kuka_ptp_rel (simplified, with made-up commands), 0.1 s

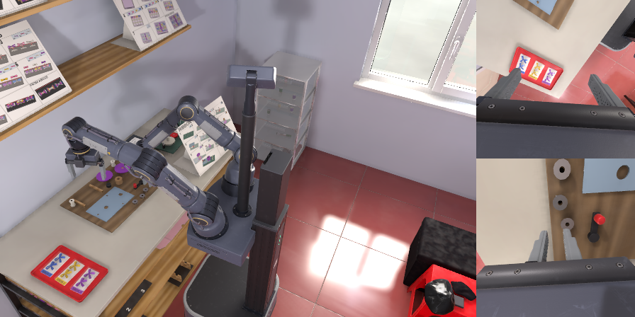R joints -32 59 -14 85 -9 45 -57, 499 -2 81, 0 0 -100, 100 -3 0, 24. L joints 12 23 17 61 -27 98 -68, 501 333 408, 0 1 -100, -93 -36 0, 110. Torso joints 536. Base. Camera -455 1113 1441, 29 -71 -64, -91 -42 4

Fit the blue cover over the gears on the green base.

SET_base({forward 0.5, left 0.4, turn_left -0.20})
